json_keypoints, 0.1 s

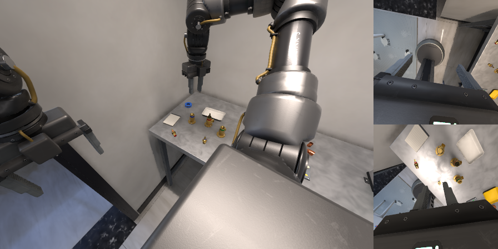R 408 -517 275, 0 0 -100, -34 -94 0, 35. L 386 -22 316, 0 0 -100, 0 -100 0, 110. Camera 101 -65 579, 45 -57 -69, -79 -62 0
{"right": {"points": [408.3, -517.7, 395.2, 417.3, -491.2, 275.3, 398.6, -543.1, 275.1]}, "left": {"points": [386.4, -22.2, 435.6, 386.2, -87.1, 315.6, 386.3, 42.9, 315.7]}}

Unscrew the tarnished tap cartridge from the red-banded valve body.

{"right": {"points": [394.5, -550.5, 354.9, 409.7, -527.5, 234.9, 379.9, -573.9, 234.9]}, "left": {"points": [386.3, -22.1, 435.5, 386.2, -87.0, 315.4, 386.2, 43.0, 315.5]}}
